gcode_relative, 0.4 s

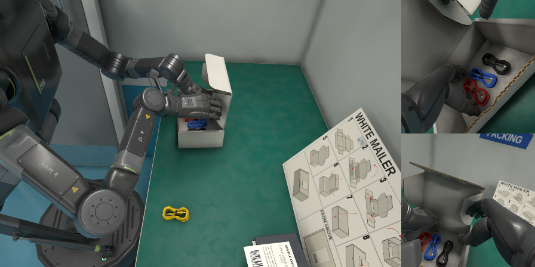R 522 -26 946, 39 39 -83, 91 -6 40, 56, tips 15 11 124, 21 80 126, 4 83 125, -13 84 122, -28 85 109. L 517 104 819, -2 13 -99, -94 33 6, 94, tips 15 7 124, 21 -105 122, 4 -99 125, -13 -100 122, -28 -100 105. Base. Camera 396 -690 1533, 12 69 -71, 99 -13 4

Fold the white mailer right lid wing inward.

T1 G91 G1 X44.7 Y18.9 Z-8.9 A-3.9 B-7.3 C-3.3 S56.9
T1 M100 (index) 0.1 1.3 -0.1
T2 G91 G1 X0.0 Y0.4 Z0.0 A0.0 B0.0 C0.0 S94.8
T2 M100 (index) 0.0 4.4 3.2
T2 M100 (middle) 0.5 -1.2 -0.1
